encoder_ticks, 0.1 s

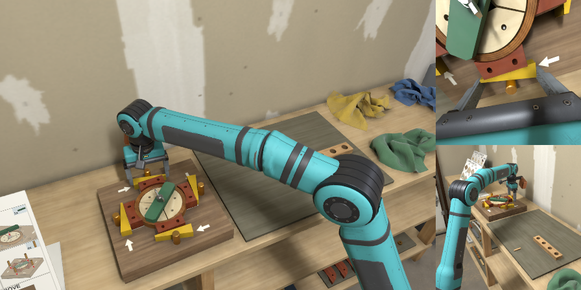R joints -54 23 74 0 83 43, 544 670 926, 0 0 -100, -20 98 0, 99. Camera -212 538 1710, 74 -8 -67, -11 -99 -1
1431,2308,2885,2048,2995,2532,99

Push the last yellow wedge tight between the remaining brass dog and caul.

1431,2308,2885,2048,2995,2529,89
